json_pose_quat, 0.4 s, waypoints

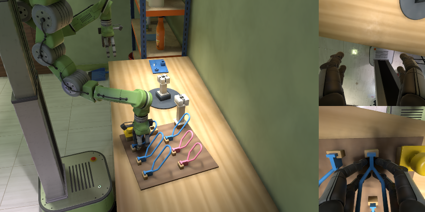R 349 -422 833, -3 0 -100, -2 100 0, 17, tips 18 -18 147, 18 16 147, -18 9 147, -18 -10 146. L 340 187 1045, 0 0 -100, 0 -100 0, 126, tips 18 74 147, 18 -74 147, -18 -74 147, -18 74 147. Base. Camera 102 -1337 1737, 28 76 -59, 94 -33 1
{"right": {"position": [0.349, -0.422, 0.833], "rotation": [0.017, 0.011, -1.000, 0.002], "gripper": 0.017, "thumb": [0.018, -0.018, 0.147], "index": [0.018, 0.016, 0.147], "middle": [-0.018, 0.009, 0.147], "ring": [-0.018, -0.010, 0.146]}, "left": {"position": [0.340, 0.187, 1.045], "rotation": [0.000, -1.000, 0.000, 0.000], "gripper": 0.126, "thumb": [0.018, 0.074, 0.147], "index": [0.018, -0.074, 0.147], "middle": [-0.018, -0.074, 0.147], "ring": [-0.018, 0.074, 0.147]}, "base": [0.000, 0.000, 0.000]}

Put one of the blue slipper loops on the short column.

{"right": {"gripper": 0.000, "thumb": [0.018, -0.005, 0.141], "index": [0.018, -0.003, 0.138], "middle": [-0.018, -0.010, 0.137], "ring": [-0.018, 0.009, 0.137]}}
